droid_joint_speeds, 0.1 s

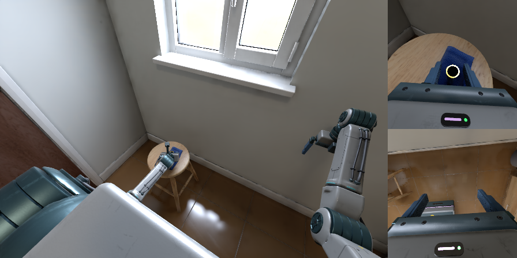R joints 48 0 67 0 -116 0, 725 -239 784, 0 0 -100, 0 -100 0, 110. L joints 1 18 75 -14 -34 43, 586 472 491, 68 35 -65, 46 -89 0, 48. Torso joints 615. Camera 125 41 1329, 62 35 -70, 50 -87 0

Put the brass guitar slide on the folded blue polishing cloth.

[0.00, 0.00, 0.00, 0.00, 0.00, 0.00, 0.00, -0.14, 0.01, 0.28, 0.02, -0.15, 0.01, 0.57, 0.000]
